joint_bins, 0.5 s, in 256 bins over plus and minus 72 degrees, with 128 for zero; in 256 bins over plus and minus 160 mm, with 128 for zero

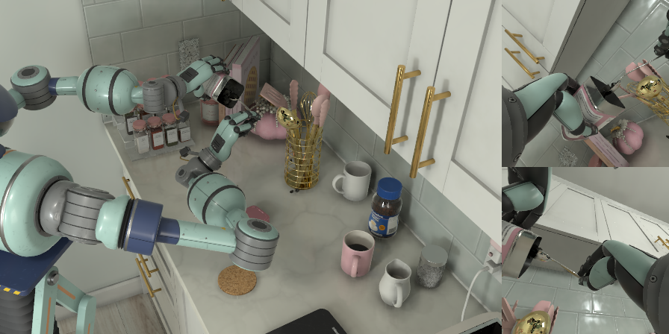R joints 50 68 -69 125 -60 -100 108, 540 -408 339, 84 -54 4, -17 -19 97, 0, tips 15 40 124, 24 51 126, 6 53 126, -10 44 55. L joints 98 -12 -89 75 14 -68 73, 629 -267 359, 73 -12 -67, -58 39 -71, 68, tips 15 -8 124, 21 -91 125, 3 -91 125, -13 -91 121. Torso joints 483. Camera -690 -847 1197, 74 27 -61, 34 -94 0

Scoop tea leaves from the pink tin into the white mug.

125 136 129 131 130 128 134 0 128 128 128 128 128 128 128 128 128 128 128 128 128 128 128 128 128 128 128 141 128 128 128 128 128 128 128 128 128 128 128 128 128
